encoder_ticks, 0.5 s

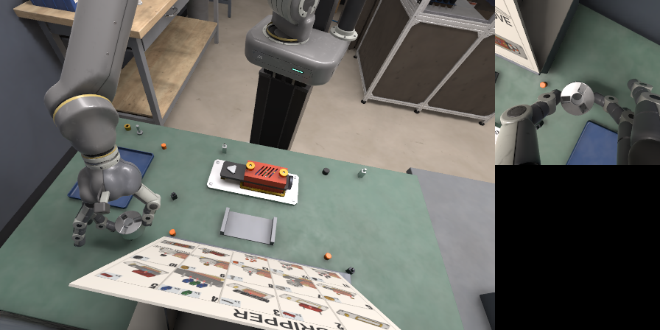R joints 28 53 23 87 -18 37 31, 727 -81 86, 23 19 -95, 65 -76 1, 53, tips 0 -39 175, 30 97 175, 0 37 177, -30 97 175. Torso joints 864. Base. Camera 817 231 641, -56 -22 -80, -47 88 9
2372,2653,2313,3041,1849,2466,2398,53,0,-39,175,30,97,175,0,37,177,-30,97,175,864,0,0,2048

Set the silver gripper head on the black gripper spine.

2469,2520,2407,3346,1854,2352,2311,38,0,-14,168,30,94,176,0,-1,164,-30,94,176,863,0,0,2048
